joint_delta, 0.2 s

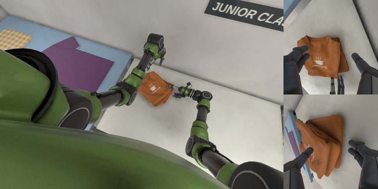R joints 3 10 68 84 -84 74, 547 -42 58, 14 67 -73, -5 -73 -68, 90, tips 0 -54 145, 12 53 147, -12 53 147. L joints -7 28 79 13 -83 151, 647 149 161, -17 14 -98, 78 -58 -22, 109, tips 0 64 146, 12 -63 146, -12 -62 147. Torso joints 701. Base. Camera 90 22 883, 38 15 -91, 38 -93 0

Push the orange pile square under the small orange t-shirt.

R508479534493492511493t500504500i500497500m500497500 L490491511529506436499t500500500i500500500m500500500 B500500500
